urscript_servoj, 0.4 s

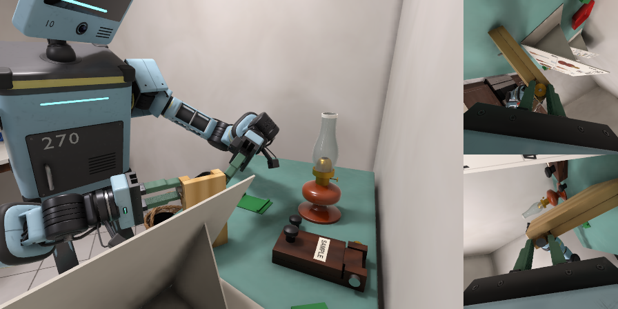R joints 55 18 -42 100 93 -34 -123, 518 66 1020, 28 96 2, -29 10 -95, 29. L joints 61 43 -26 93 108 -69 -110, 554 195 1022, 21 -90 -39, 62 -19 77, 22. Torso joints 448. Base. Camera 983 -201 1283, -68 65 -33, 70 72 -1
servoj([0.9518, 0.3125, -0.7262, 1.7412, 1.6189, -0.5879, -2.1454]) # right
rq_move(187) # right
servoj([1.0644, 0.7498, -0.4521, 1.6171, 1.8772, -1.2106, -1.9275]) # left
rq_move(203) # left
set_torso([0.448])
set_base([0.000, 0.000, 0.0000])

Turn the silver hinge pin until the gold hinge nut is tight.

servoj([0.9500, 0.3111, -0.7265, 1.7418, 1.6162, -0.5866, -2.1476]) # right
rq_move(255) # right
servoj([1.0637, 0.7495, -0.4516, 1.6181, 1.8785, -1.2095, -1.9272]) # left
rq_move(255) # left
set_base([0.000, 0.000, 0.0001])
